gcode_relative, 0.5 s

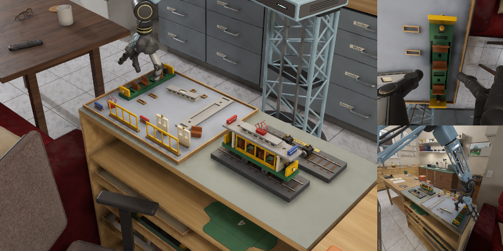R 732 -15 930, 1 -3 -100, 22 -97 3, 81, tips 0 -53 176, 30 124 157, 0 51 178, -30 122 159. Camera 1610 1631 1957, -45 -69 -57, -83 56 -2

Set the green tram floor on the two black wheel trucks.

G91 G1 X-0.5 Y1.1 Z-31.1 A0.3 B0.4 C0.0 S63.5
M100 (thumb) 0.0 6.0 0.0
M100 (middle) 0.0 -6.2 0.0
